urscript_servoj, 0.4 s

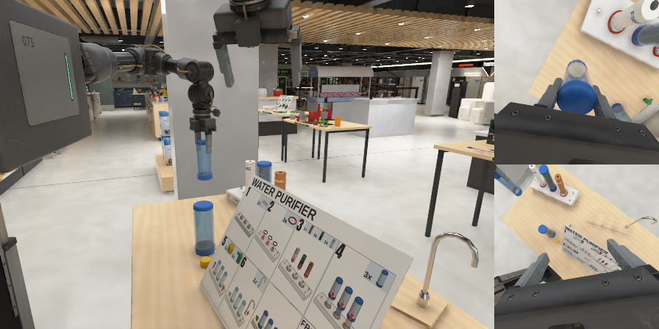R joints 105 33 -69 106 -84 14 -75, 532 -118 487, 21 46 -86, 91 -42 0, 110. L joints 109 71 -118 112 -78 2 -16, 414 495 235, 1 0 -100, 58 -82 0, 55. Torso joints 846. Base. Camera 437 -665 480, 12 96 -26, 99 -13 0
servoj([1.8273, 0.5836, -1.2004, 1.8581, -1.4659, 0.2456, -1.3083]) # right
rq_move(0) # right
servoj([1.9085, 1.2450, -2.0636, 1.9467, -1.3684, 0.0331, -0.2763]) # left
rq_move(128) # left
set_torso([0.846])
set_base([0.000, 0.000, 0.0000])

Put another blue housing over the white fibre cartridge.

servoj([1.8236, 0.5830, -1.2022, 1.8571, -1.4638, 0.2424, -1.3102]) # right
servoj([2.1435, 1.0449, -2.2235, 1.7072, -1.3948, 0.2536, 0.0801]) # left
rq_move(161) # left
set_torso([0.848])
set_base([0.000, 0.000, -0.0003])
